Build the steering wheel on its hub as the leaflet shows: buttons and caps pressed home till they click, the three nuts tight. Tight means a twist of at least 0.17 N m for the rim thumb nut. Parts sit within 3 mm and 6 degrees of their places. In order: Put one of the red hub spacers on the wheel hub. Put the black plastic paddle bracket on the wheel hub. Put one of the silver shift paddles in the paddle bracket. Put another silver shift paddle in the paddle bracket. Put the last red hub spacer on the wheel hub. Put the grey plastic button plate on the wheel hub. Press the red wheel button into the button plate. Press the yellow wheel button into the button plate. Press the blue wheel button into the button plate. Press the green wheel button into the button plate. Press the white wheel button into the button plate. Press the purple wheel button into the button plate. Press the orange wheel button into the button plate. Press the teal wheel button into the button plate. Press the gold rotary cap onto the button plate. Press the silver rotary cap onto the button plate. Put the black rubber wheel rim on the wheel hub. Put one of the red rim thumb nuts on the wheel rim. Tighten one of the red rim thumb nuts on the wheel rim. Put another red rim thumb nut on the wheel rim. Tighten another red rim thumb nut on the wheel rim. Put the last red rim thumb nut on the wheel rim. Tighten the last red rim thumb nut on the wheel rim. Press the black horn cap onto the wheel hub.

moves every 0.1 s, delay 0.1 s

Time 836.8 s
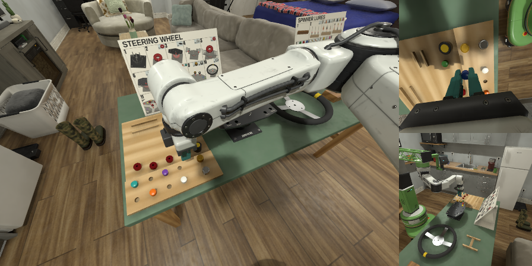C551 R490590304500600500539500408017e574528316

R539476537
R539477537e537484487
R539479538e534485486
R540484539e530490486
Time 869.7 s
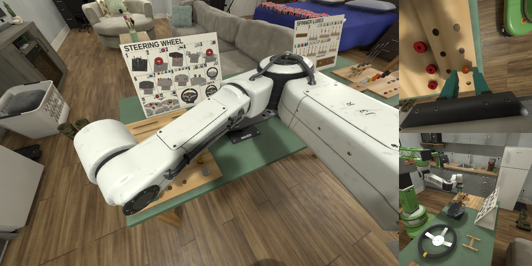C551 R466603277500600500539500408034e543539316

R500511500
R500506500
hold
hold
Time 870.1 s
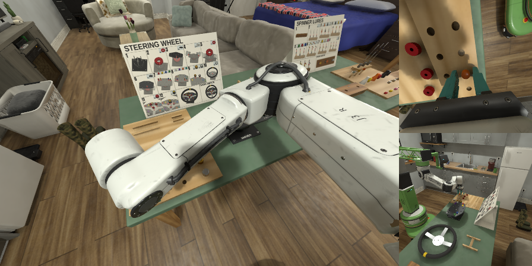C551 R466609277500600500539500408034e543543315

R500499500500500500478
hold
hold
hold
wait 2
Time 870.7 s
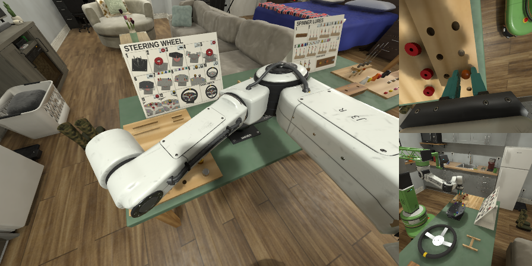C551 R466609277500600500539500408027e543543315

hold
hold
R500498500
R501491500500500500490
R502482501
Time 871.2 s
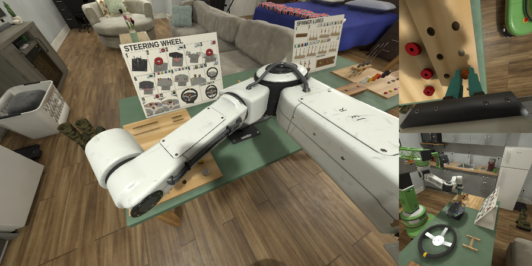C551 R466608278500600500539500408018e543543315

R509472506
R519466513e521475504
R531470521e537478504
R539479527e549482502
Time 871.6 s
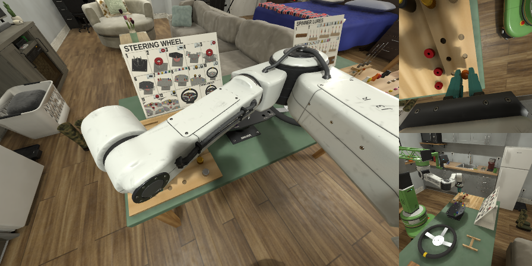C551 R470599280500600500539500408017e548536317

R544484530
R545484531
R544485531
R544486530
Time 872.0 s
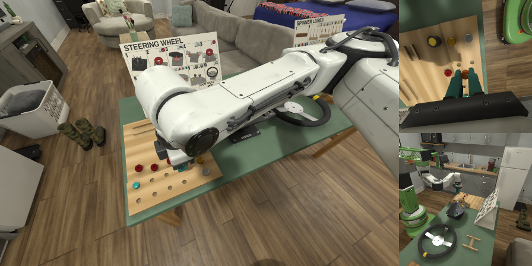C551 R490589294499600500539500408017e571530316

R544485530
R545485530e549488482
R544486531
R544487531
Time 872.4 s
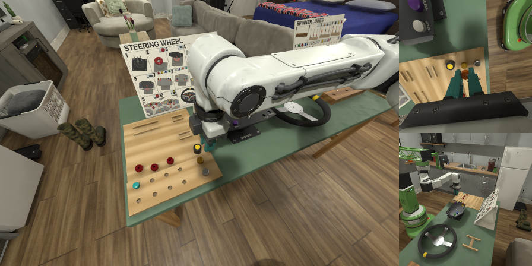C551 R509583307499600500539500408017e593526310

R545490531
R546492531e535495477
R545495532
R545497532
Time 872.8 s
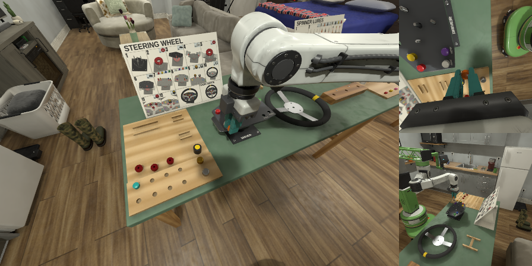C551 R525580318499600500539500408017e610524300

R546499531
R546500531e521501481
R546500532e519500482
R545501531e516501484
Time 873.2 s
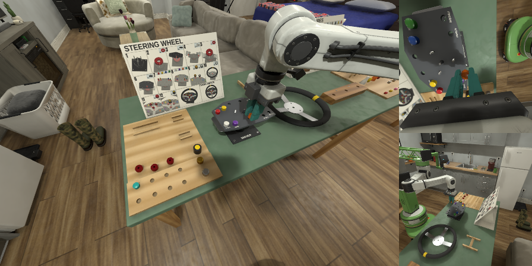C551 R547579333499600500539500408017e621525291

R539506527e511506489
R531512521e507507492
R518514513
R508514505
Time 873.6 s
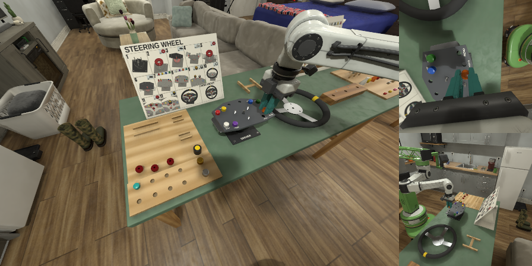C551 R562583343500600499539500408017e626526286

R501508501
R500506500
hold
hold
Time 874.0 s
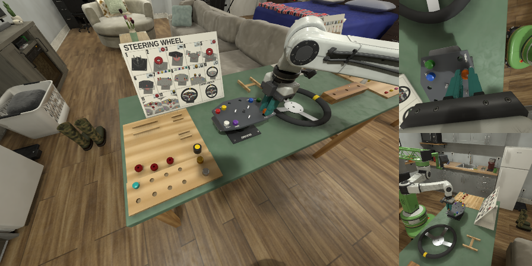C551 R563586344500600500539500408017e626529286

hold
hold
hold
R500500499
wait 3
R500501500
R500503500
R500504500
R500504500
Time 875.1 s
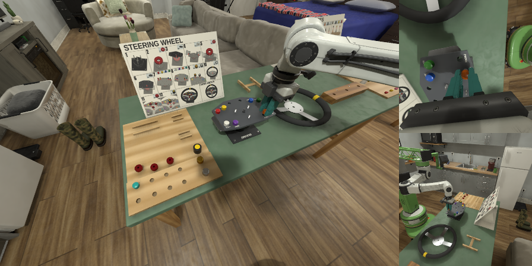C551 R563586344500600500539500408017e626529286

R500504500
R500504500
R500504500
R500504500
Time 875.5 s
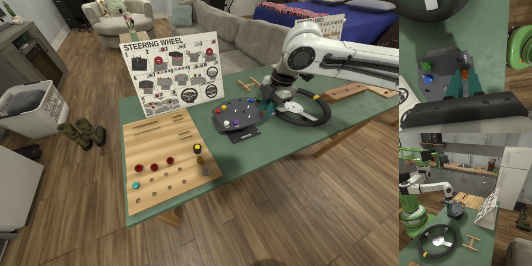C551 R563588344500600500539500408017e626531286

R500504500
hold
hold
hold
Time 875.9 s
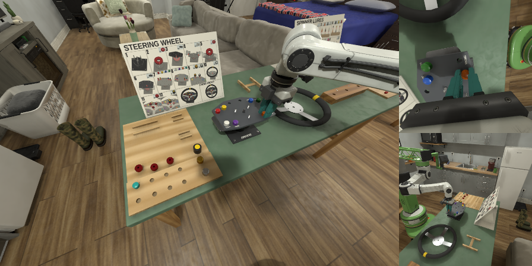C551 R563589344500600500539500408017e626531286

R500501500
R500500500500500499514
R500500500500500499512
hold
hold
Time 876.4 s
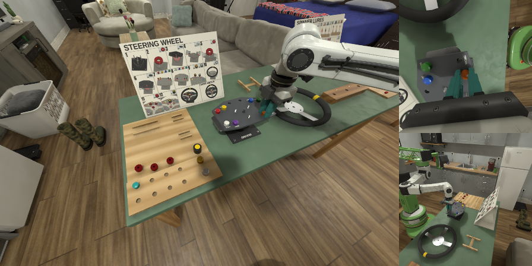C551 R563589344500600500539500408021e626531286

R499498500
R499490499
R496482497
R483479491
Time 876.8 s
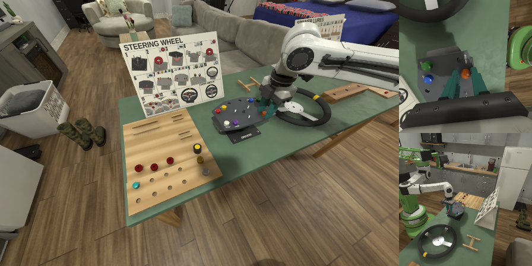C551 R562587344500600500539500408029e626530286

R468483483500500500505e492488509
R457490477
R453497474
R450502473e477499521
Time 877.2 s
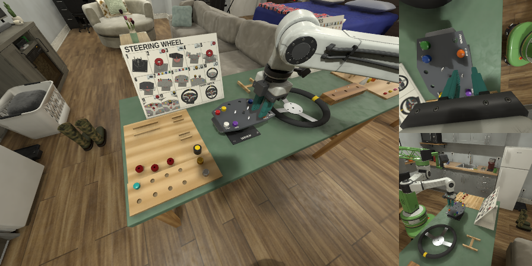C551 R551582338500600501539500408029e622528290

R450501472e474496522
R450501472e471499523
R449502473e467501524
R449504473e463500524
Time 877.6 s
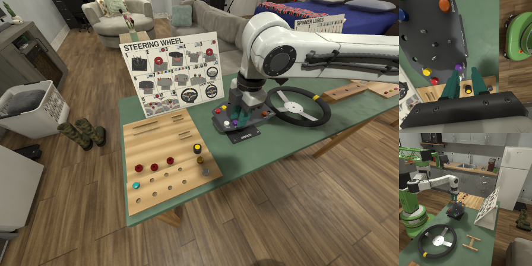C551 R530582326501600500539500408029e611526299

R450505473
R451505473
R450507473
R450509473e453505518
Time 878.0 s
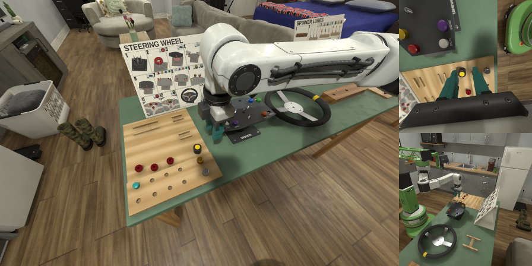C551 R509584315501600500539500408034e594526309

R451510473e451505516
R451510473e449504513
R450509473
R451510473
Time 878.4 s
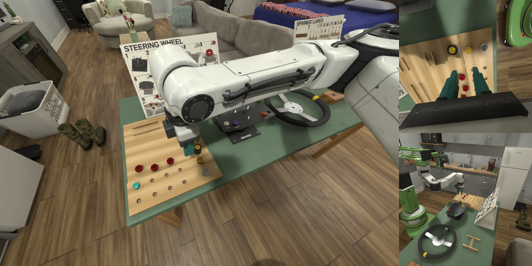C551 R488588304501600500539500408034e573529316

R451510473
R451509473e447508499
R451509473500500501500e446506495
R454511475e451505493
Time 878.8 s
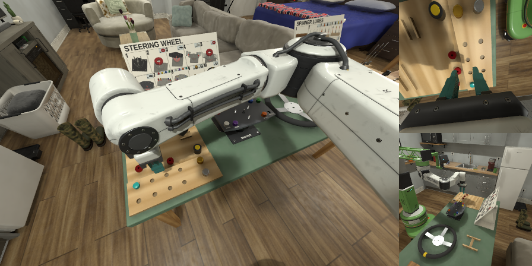C551 R470592294501600500539500408034e549532317

R460513478
R475513486
R489512494
R497509499
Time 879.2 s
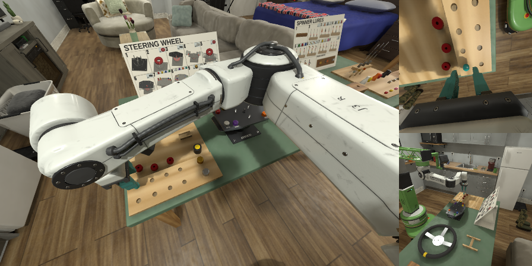C551 R451597284501600500539500408034e532534314

R499505499
hold
hold
hold
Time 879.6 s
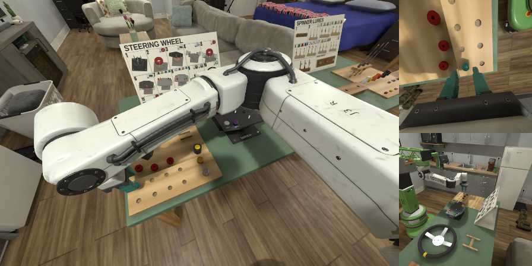C551 R450600283500600500539500408034e531536313

hold
R501505500
R501511500
R501516500
R501517500
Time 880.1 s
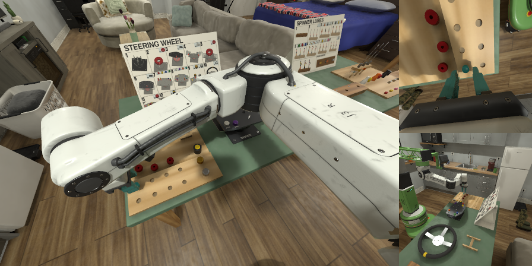C551 R450602283500600500539500408034e531538313

R500515500
R500511500
R500506500
R500502500
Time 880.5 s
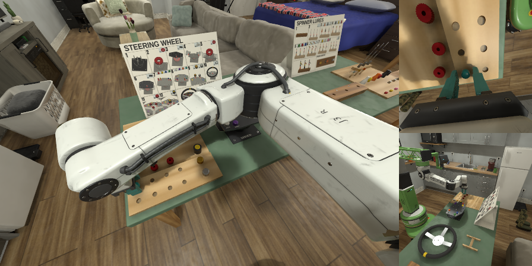C551 R451608283500600500539500408034e531542313

hold
R500500500500500500478
hold
hold
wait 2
